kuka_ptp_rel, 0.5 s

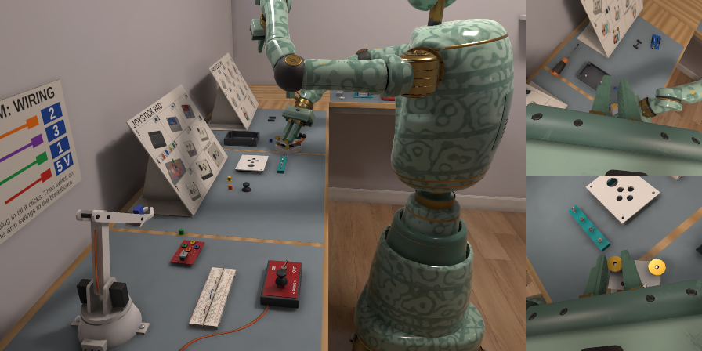R joints 87 19 -101 87 -97 36 -30, 517 83 862, 11 70 -71, 99 -14 1, 21. L joints 98 35 -56 94 -128 94 -16, 606 103 1175, 50 -50 -70, -71 -71 1, 12. Torso joints 282. Base. Camera -107 1342 1372, 45 -78 -43, -87 -50 -1

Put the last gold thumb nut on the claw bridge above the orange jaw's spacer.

R: PTP_REL {A1 0.31, A2 -0.11, A3 -0.16, A4 0.02, A5 -0.17, A6 0.39, A7 0.29}
R: GRIP(30.5)
